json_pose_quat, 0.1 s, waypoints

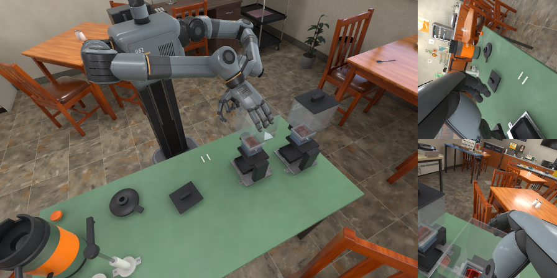R 609 160 352, 4 34 -94, 99 -13 0, 96, tips 18 -12 122, 29 109 122, 6 107 125, -18 109 120. L 455 167 224, 54 -6 -84, 11 99 0, 71, tips 17 -3 124, 28 -90 125, 6 -90 124, -13 -40 66. Base. Camera 974 -253 840, -57 32 -76, 55 83 -7
{"right": {"position": [0.609, 0.160, 0.352], "rotation": [0.114, -0.739, -0.651, -0.129], "gripper": 0.096, "thumb": [0.018, -0.012, 0.122], "index": [0.029, 0.109, 0.122], "middle": [0.006, 0.107, 0.125], "ring": [-0.018, 0.109, 0.120]}, "left": {"position": [0.455, 0.167, 0.224], "rotation": [0.285, 0.052, 0.957, -0.015], "gripper": 0.071, "thumb": [0.017, -0.003, 0.124], "index": [0.028, -0.090, 0.125], "middle": [0.006, -0.090, 0.124], "ring": [-0.013, -0.040, 0.066]}, "base": [0.000, 0.000, 0.000]}

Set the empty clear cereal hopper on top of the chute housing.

{"right": {"position": [0.608, 0.159, 0.344], "rotation": [0.111, -0.742, -0.648, -0.129], "gripper": 0.088, "thumb": [0.014, -0.001, 0.124], "index": [0.030, 0.099, 0.124], "middle": [0.006, 0.093, 0.126], "ring": [-0.018, 0.106, 0.121]}, "left": {"position": [0.456, 0.167, 0.224], "rotation": [0.282, 0.054, 0.958, -0.008], "thumb": [0.017, -0.002, 0.124], "index": [0.027, -0.090, 0.125], "ring": [-0.013, -0.041, 0.066]}}
